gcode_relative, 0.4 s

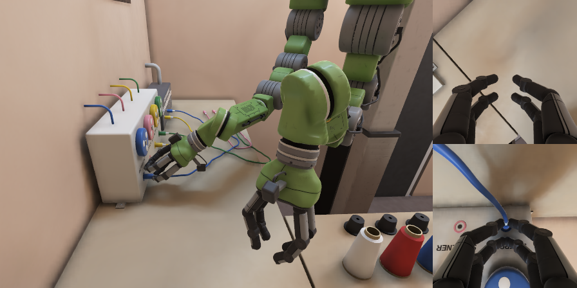R 639 211 70, 81 -1 -58, 1 100 0, 3, tips 19 -7 145, 18 12 146, -18 5 145, -18 -5 145. L 381 544 137, 16 20 -97, 73 -68 -1, 24, tips 18 20 146, 18 -20 147, -18 -20 147, -18 20 146. Base. Camera 504 818 474, -8 -88 -47, -100 8 2

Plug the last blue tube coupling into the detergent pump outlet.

T1 G91 G1 X3.2 Y-1.3 Z-0.6 A0.0 B0.0 C0.0 S0.0
T1 M100 (thumb) 0.2 -14.7 7.5
T1 M100 (index) 0.0 16.9 11.2
T1 M100 (middle) 0.0 18.6 11.7
T1 M100 (ring) 0.0 -17.7 11.7
T2 G91 G1 X-0.5 Y0.0 Z0.2 A0.0 B0.0 C0.0 S24.1
M100 (base) -0.4 -0.1 0.0
